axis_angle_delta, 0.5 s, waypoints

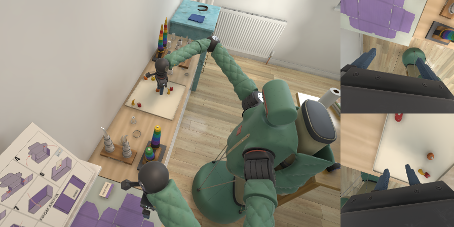R 703 -217 166, 0 1 -100, 54 -84 -1, 44. L 544 524 349, 0 0 -100, 0 -100 0, 110. Base. Camera 502 732 1102, 7 -63 -77, -97 -23 10

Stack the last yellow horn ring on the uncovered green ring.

right position: 6.6 -15.2 -4.6; rotation: 0.00 0.01 -1.00 31.3
left position: 0.0 0.0 0.0
base: 0.0 0.0 0.0
